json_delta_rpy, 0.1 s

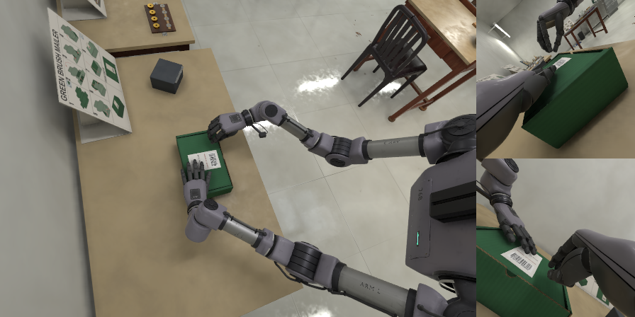R 682 -109 899, 43 44 -79, 54 57 62, 3, tips 15 36 124, 21 53 126, 5 55 125, -12 58 121, -30 56 109. L 662 69 814, 18 -27 -95, -46 83 -32, 29, tips 55 -104 74, 30 -143 97, 5 -153 102, -20 -144 98, -44 -120 89. Base. Camera 562 305 1718, 1 -42 -91, -91 -37 17

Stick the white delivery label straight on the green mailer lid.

{"right": {"position": {"x": 12.3, "y": 0.2, "z": -4.1}, "rotation": {"roll": -2.0, "pitch": 2.3, "yaw": 0.8}, "grip": 0.00, "thumb": {"thumb_x": 0.0, "thumb_y": 1.2, "thumb_z": 0.0}, "middle": {"middle_x": 0.0, "middle_y": -1.0, "middle_z": 0.0}, "ring": {"ring_x": 0.1, "ring_y": -1.2, "ring_z": 0.0}}, "left": {"grip": 0.15}}
